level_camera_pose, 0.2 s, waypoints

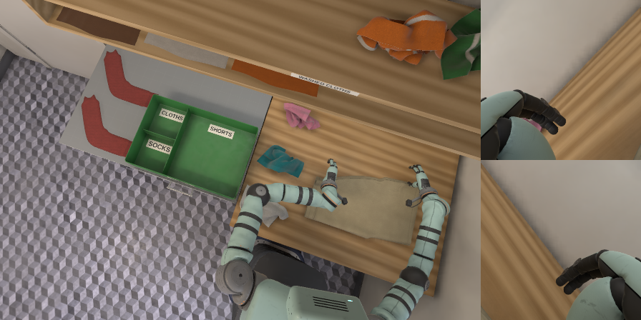R 764 1243 190, 3 94 34, 7 -34 94, 58, tips 13 4 105, 17 75 105, 3 74 105. L 398 1244 214, 8 94 33, -23 34 -91, 57, tips 13 -4 105, 18 -75 105, 3 -75 105. Base. Camera 2073, 0 98 21, 100 0 0
R691811298503594534507466594058t500500500i500500500m500500500 L599811304508594533477534409057t500500500i500500500m500500500 B500500500

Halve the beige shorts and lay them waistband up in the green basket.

R688807296501596529499471596060t500499500i500501500m500501500 L600807301509596528467529410060t500501500i500499500m500499500
